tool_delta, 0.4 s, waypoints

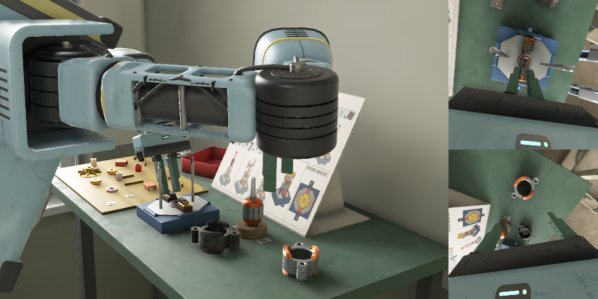R 95 340 1019, 0 100 0, -37 0 -93, 94. L -113 447 1254, 20 93 -30, -84 0 -54, 16. Base. Camera 500, 0 28 96, 100 0 0

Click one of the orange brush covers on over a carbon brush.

R500500500 L471493458499482502500 B500500500
